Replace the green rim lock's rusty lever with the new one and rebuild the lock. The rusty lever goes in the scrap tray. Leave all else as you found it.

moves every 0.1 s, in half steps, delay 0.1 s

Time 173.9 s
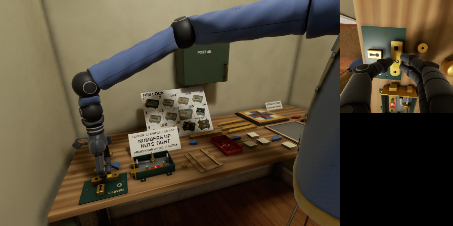C519 R428608388502600494473506596016t500480677i515519678m485519678e516477437

hold
hold
R502500498
R502496498
hold
hold
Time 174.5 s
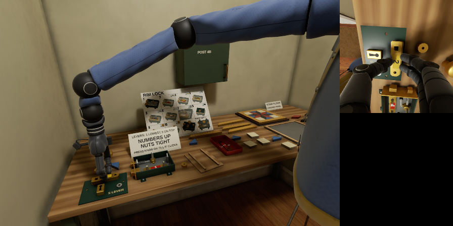C519 R428608388502600494473506596016t500480677i515519678m485519678e516477437

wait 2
Rt500505500i500496500m500496500
Ri500495500m500495500
Rt500506500i500495500m500499500
Rt500506500i500501500m500501500
Rt500506500
Rt500502499i500497499m500499500
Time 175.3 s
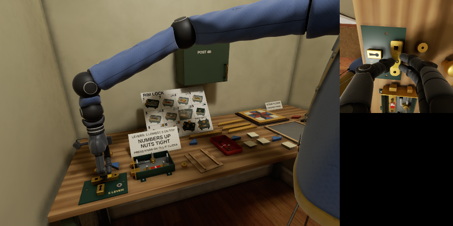C519 R428608388502600494473506596009t500485677i515517679m485517678e516477437

Rt500505497i500493498m500494498
Rt500506497i500492498m500493498
Rt500507497i500493498
Rt500508496i500494498m500495498
Rt500509496i500493498m500495498
R502500498t500510496m500494498
R502490498
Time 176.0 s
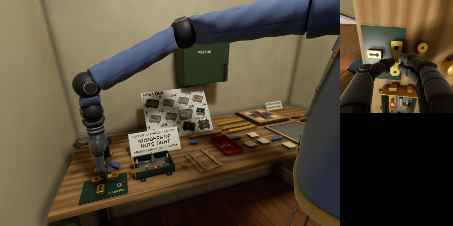C519 R428608388502600494473506596006t500486677i515514678m485515677e516477437

R502476498t500512495i500492497m500493498
R502452498
R510430499t500512494i500490496m500491496
R533414507
R560412515t500514494i500489496m500490496e540422543
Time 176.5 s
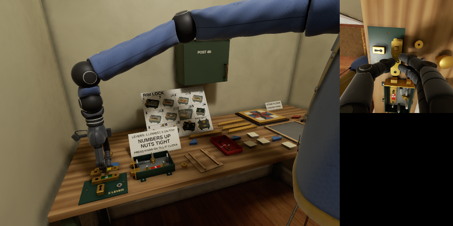C519 R429597388502600494473506596006t500487677i515515678m485515678e517471439

R588436522e557420557
R609462528t500515493i500488495m500489496e570444568
R621486529t500516492i500487494m500488495
R621496531
R621504529t500518492i500486494m500487495
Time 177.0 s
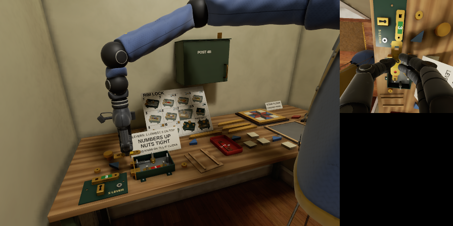C519 R455585395501600495473506596006t500487676i515515678m485515678e534455455

R617516528
R588542520t500519491i500485494m500486494
R557568511
R524568504t500520490i500483493m500485494
R508550501t500521489m500484493
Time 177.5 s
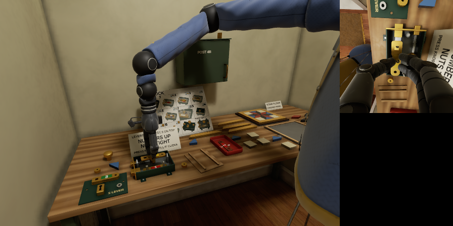C519 R478596401502600494473506596006t500487677i515515678m485515678e550459468

R500524498
Rt500522488i500482492m500483492
hold
Rt500524487i500481491m500482492
hold
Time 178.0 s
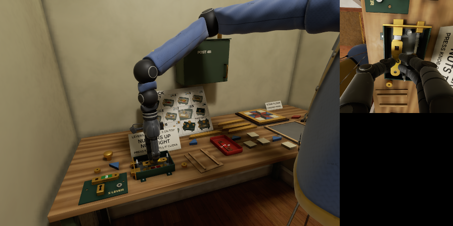C519 R478601402502600494473506596006t500487676i515515678m485515678e549464469

Rt500525486i500479490m500481491
hold
Rt500526486i500478490m500480491
Rt500527485m500479491
hold
R500498496t500528484i500477489m500478490
R498500496500498500500
Rt500530483i500475488m500477489
hold
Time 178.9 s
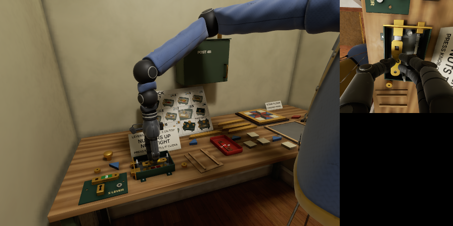C519 R478601401502600494472506596006t500487676i515515678m485515678e549464469

R500502496t500531481m500476488
R502506498i500474487m500475488
R502508498
R500506498t500533480i500473486m500474487
hold
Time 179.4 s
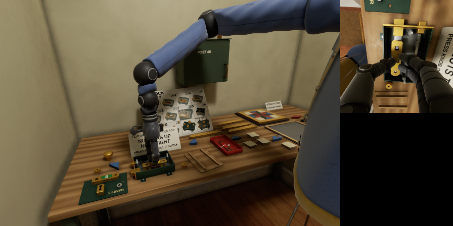C519 R478603401502600494472507596006t500487676i515515678m485515678e549465468

Rt500534479i500472486m500473486
hold
Rt500535478i500471485m500472486
R500498498
R500506498t500536477i500470484m500471485
R500516498
R502520498t500537475i500469483m500470484
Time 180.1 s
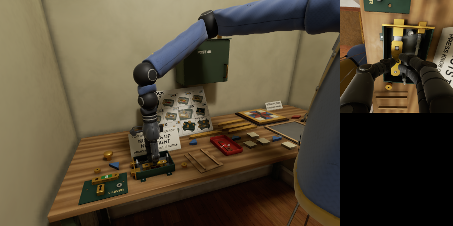C519 R478604401502600494472506596006t500487676i515515678m485515678e549466468

R502518498
R502510498t500538474i500468482m500469483
hold
hold
R500498496t500538475i500468483
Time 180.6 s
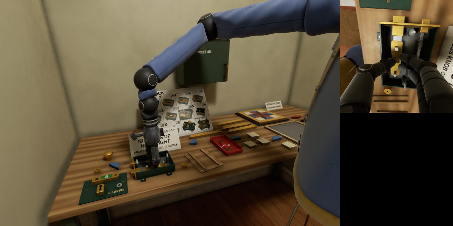C519 R478608401502600494472506596006t500487676i515515678m485515678e548469468

Rt500530482i500474487m500475488
Rt500511493i500489495m500490495
R500498498t500495499i500501499m500501499
Rt500493501i500504500m500503500
Rt500492501m500504500
Rt500495501m500503501
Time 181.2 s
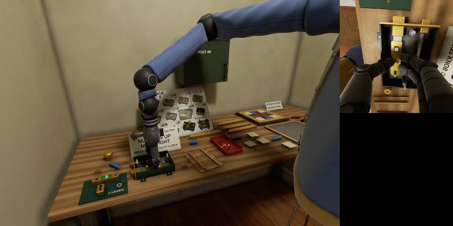C519 R478608401502600494472506596012t500482676i515517678m485517677e548469468

Rt500499500i500501500
R500496498t500499501
R500482496
R500464496e502474500
R500446498
R496434496
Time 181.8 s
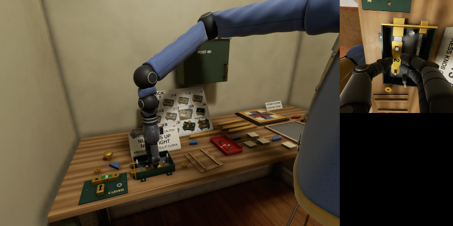C519 R478605401502600494472506596017t500480677i515518678m485519678e548467468

R469432489
R434440480
R401476473
R385516468
R378536465
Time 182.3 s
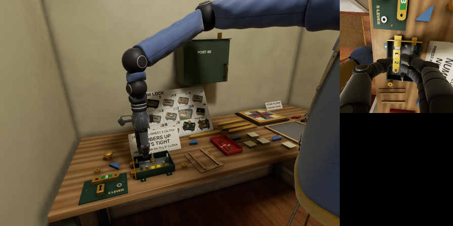C519 R466591398502600494472506596017t500480677i515518678m485519678e542458462

R378536465
R387532468
R399530471
R422524477
R448514485
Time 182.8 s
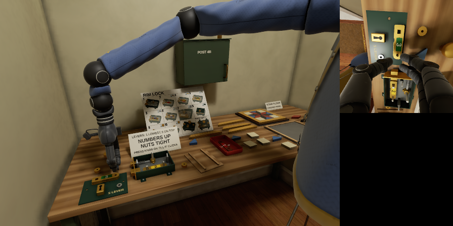C519 R435600390503600493472507596017t500480677i515518678m485519678e520468442

R475508492
R492502497
hold
hold
R498514500500502502500
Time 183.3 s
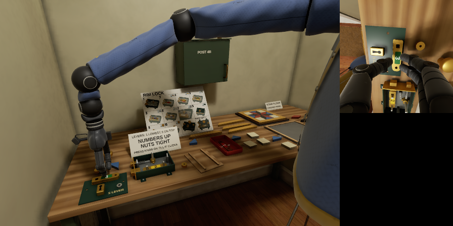C519 R428603388502600494472507596017t500480677i515518678m485519678e516470436

R498528502
R498534502502502500500
R500526498
R502514496
R502502498
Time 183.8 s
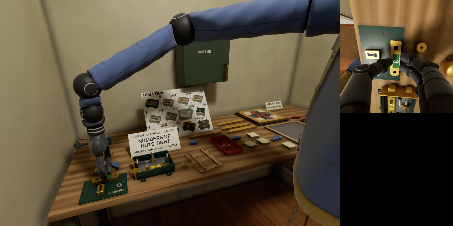C519 R428609389502600494473506596017t500480677i515518678m485519678e515474435

hold
Rt500501500
hold
R502498498
R502496498
R500496498t500501499
hold
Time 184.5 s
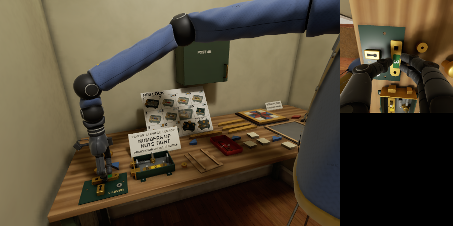C519 R428609389502600494473506596017t500480677i515519678m485519678e515474436

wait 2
Rt500503500i500496500m500495500
Ri500495500
Rt500504501i500495500m500498500
Rt500504501i500501500m500501500
Rt500504501i500502500
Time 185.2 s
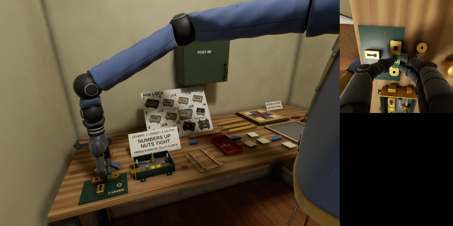C519 R428609389502600494473506596009t500484677i515515678m485516678e515474436

Rt500501500i500499500m500498500
Rt500514493i500486495m500486495
Rt500528483i500475489m500475489
Rt500539474i500469483m500469483
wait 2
R502488498
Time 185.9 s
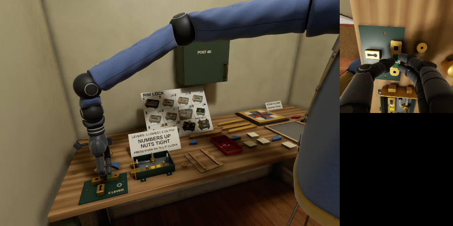C519 R428609389502600495473506596006t500485677i515514678m485513678e515474435

R502474498
R502450498
R510430499
R531412505
R557410513
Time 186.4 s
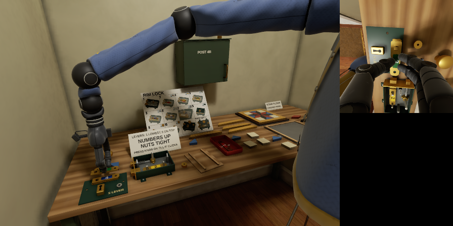C519 R429598389501600495473506596006t500485677i515514678m485514678e516468437

R586432522
R611462528
R621486529498500498500
R623494529
R623502529
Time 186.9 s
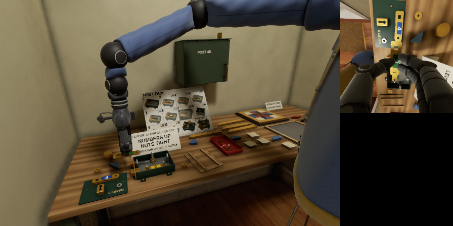C519 R455586396501600494473506596006t500485677i515514678m485514678e534456455

R617514526500498498500e576500559
R590544520
R557568513
R526570504
R508550501
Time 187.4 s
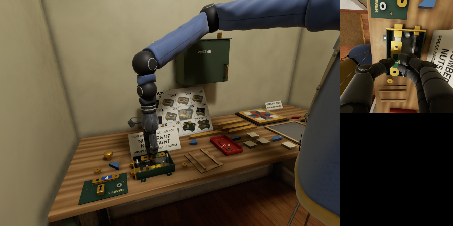C519 R478596402501600494472506596006t500485677i515514678m485514678e550460469

R500524498
hold
hold
hold
hold
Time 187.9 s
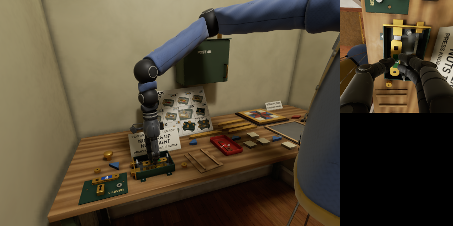C519 R478601402501600494472506596006t500485677i515514678m485514678e550464469

hold
hold
R502498496
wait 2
R498498498
hold
R498498498
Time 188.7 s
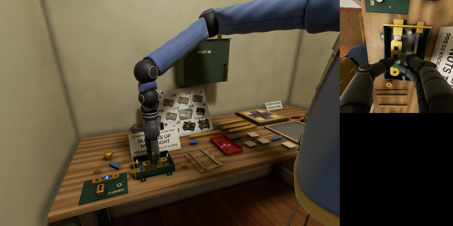C519 R478601402501600494472506596006t500485677i515514678m485514678e550464469

R500500498
R500502498
R500506498
R500508498
R502506496
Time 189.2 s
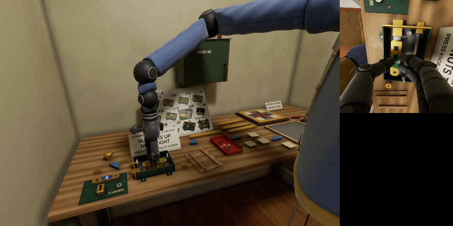C519 R478602402501600494472506596006t500485677i515514678m485514678e549465469

R500502498
hold
hold
hold
R502504498
R502512498
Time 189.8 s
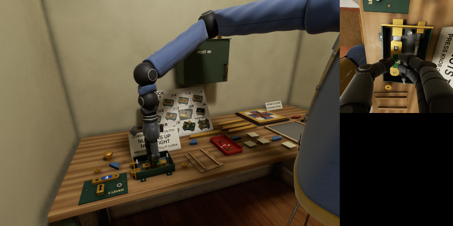C519 R478603402501600494472506596006t500486677i515514678m485514678e549466469

R500516498
R500514498
hold
hold
hold
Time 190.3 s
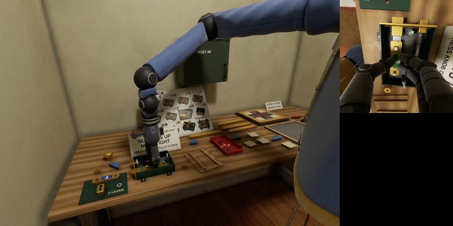C519 R478607402502600494472506596006t500486677i515514678m485514678e549469468

R500498496t500535478i500472486m500472486
Rt500521489i500484493m500485493
Rt500502498i500499499m500499499
R500498498500498500500t500494500i500505500m500505500
Rt500493500m500505500
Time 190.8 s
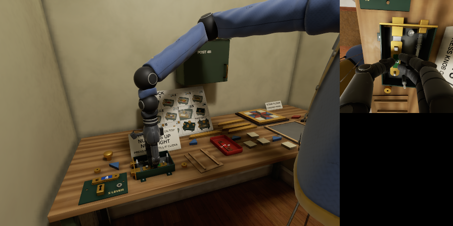C519 R478607402501600494472506596006t500485676i515514678m485514678e548469468

Ri500505501
Rt500498500i500502500
hold
R502496498
R502482498
R500464498
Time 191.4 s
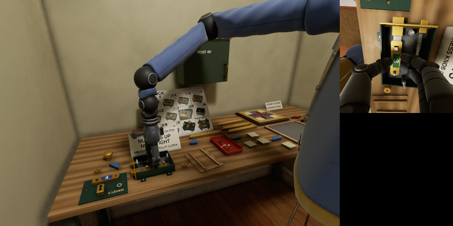C519 R478607402502600494471506596017t500479676i515519678m485519678e549469468

R500446498
R493436495
R463436487
R430450478
R401484471e426494442
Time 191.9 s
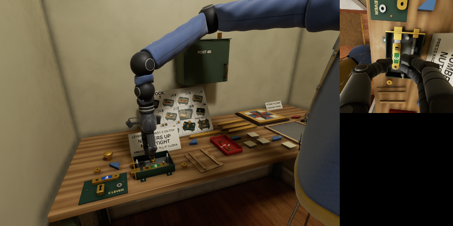C519 R473593401501600494471506596017t500479676i515519678m485519678e549460468

R386518466
R380536465500502500500
R380536467
R389532468
R401530471
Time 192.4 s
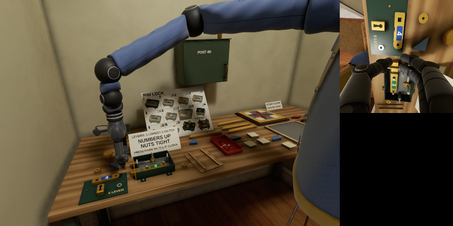C519 R443598393503600493472507596017t500479676i515519678m485519678e528464450

R424524477
R448516485
R475508492
hold
hold
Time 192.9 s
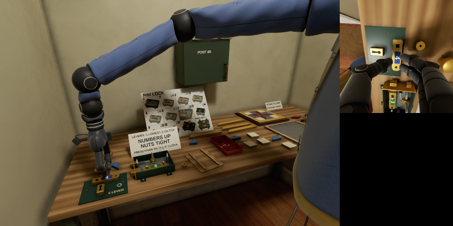C519 R428603388502600494472507596017t500479676i515519678m485519678e516470437

hold
R500508500
R498518500502502500500
R498526500
R500524498
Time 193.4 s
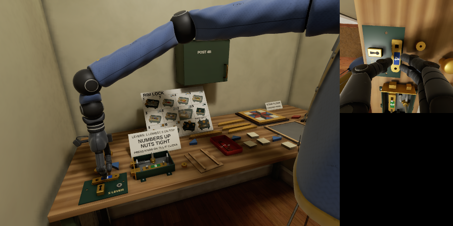C519 R428606389502600494473506596017t500479676i515519678m485519678e516472436

R502522498
R502516498
R500508498
Rm500499500
Rt500504499i500497499m500496499
hold
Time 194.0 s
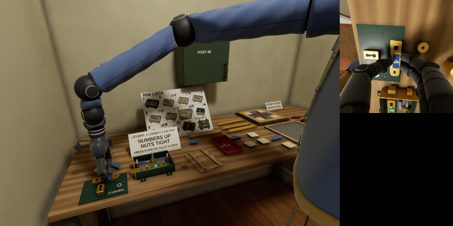C519 R428610389502600494473506596016t500480676i515519678m485518678e515475436

hold
R502498498
R502496498
Rt500502500i500498500m500497499
Ri500498500
hold
Rt500502500i500498500m500498500
Rm500498500
hold
R500498498
hold
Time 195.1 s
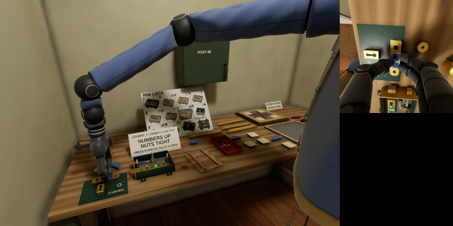C519 R428610389502600495473506596008t500484676i515515677m485515677e515475436

Rt500502499i500498499m500498499
Rt500503498i500497499m500497499
Rt500504498
Rt500505498i500497499m500497499
Ri500497499m500497499
Rt500506498i500497499m500496499
R500498498i500496499
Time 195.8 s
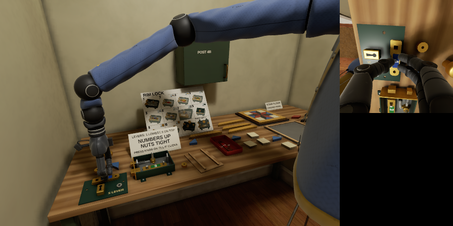C519 R428610389502600495473506596007t500484675i515514677m485513677e515475436

Rt500508497m500495498
Ri500495498
R502496498t500509496m500494498
Rt500510496i500494498
Rt500511495i500493497m500493497
R500498496m500492497
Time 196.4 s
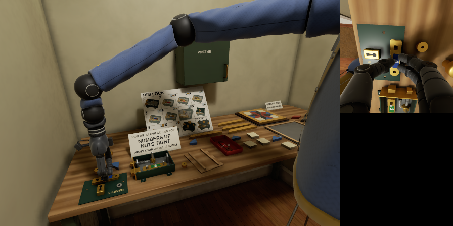C519 R428610389502600495473506596006t500485676i515514677m485514677e515474436

Rt500512495i500492497
Rt500512494i500491496m500491496
Rt500513494m500490496
R500492498
R500480498t500515493i500489495m500489495
R502460498
R504440498
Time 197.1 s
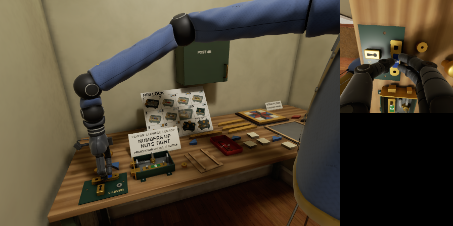C519 R428608389502600495473506596006t500485675i515514677m485514677e515473436

R518420502t500517492i500488495m500487495
R541404508
R570414518t500518491i500487494m500486494
R599442523
R619474529t500520490i500485493m500485493
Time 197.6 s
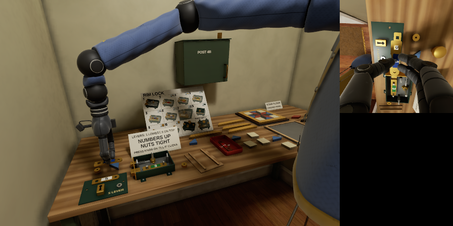C519 R436589391501600495473505596006t500485675i515514677m485514677e523459444

R623490531
R623500529498498498500
R623506529t500522489i500484493m500483493
R607526524
R574556515t500523488i500483492m500482492
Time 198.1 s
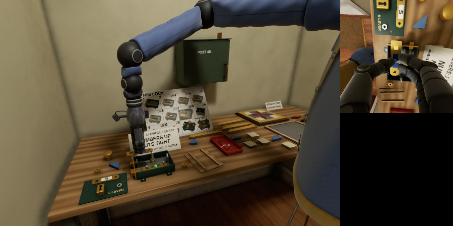C519 R467586399500600494472506596006t500485675i515514677m485514677e545456465

R543572506
R516562503t500524487i500481491m500481491
R504538500
R502514498t500526486i500480491m500480490
hold
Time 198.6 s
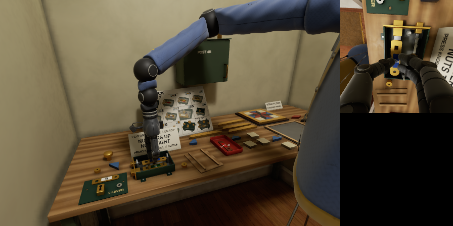C519 R478600402502600494472506596006t500485675i515514677m485514677e550465469

Rt500527485i500479490m500479490
hold
Rt500528484i500478489m500478489
hold
Rt500529483i500477489m500477488
hold
Rt500531482i500476488m500476488
R500498498
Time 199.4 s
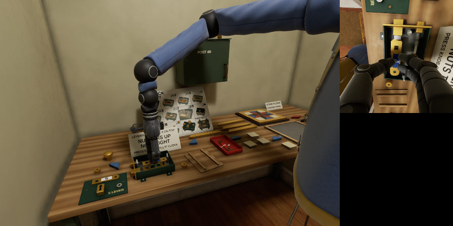C519 R478601402502600494472506596006t500485675i515514677m485514677e550465469

R498498498t500532481i500475487m500475487
R498500498500498500500
Rt500533480i500474486m500474486
R500500498
R500504498t500534479i500473486m500473486
R500508498t500535478m500472485
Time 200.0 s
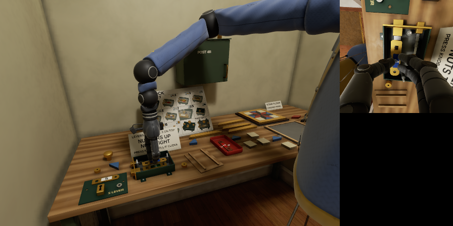C519 R478601402502600494472506596006t500485675i515514677m485514677e550466469

R500508496i500472485
R500506496
hold
hold
hold
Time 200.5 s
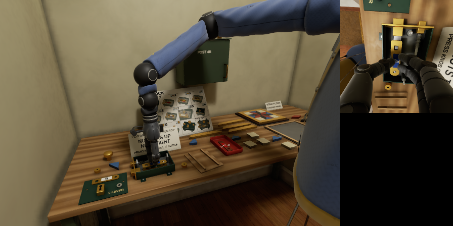C519 R478604402502600494471506596006t500485675i515514677m485514677e550467469

R500506498
R500514498
R500512498
hold
hold
hold
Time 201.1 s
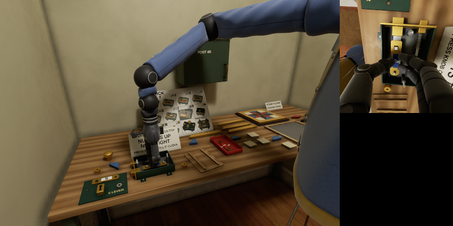C519 R478606402502600494471506596006t500485675i515514677m485514677e549469469

R502498498t500532481i500475487m500474487
Rt500519490i500486493m500486493
Rt500502499i500500499m500500499
Rt500495502i500505501m500505501
Rt500494502i500505501m500505501
Rt500494502m500505501
Rt500498500m500502500
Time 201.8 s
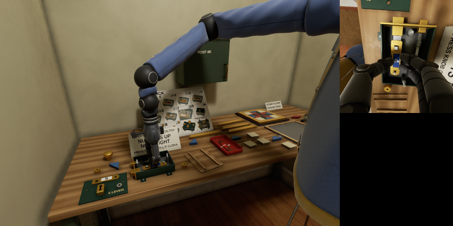C519 R478606402502600494472506596015t500481677i515518678m485518678e549469469

hold
R500496498
R500482498
R500466496e500474498
R498448496e500462496
R491436495e502460498
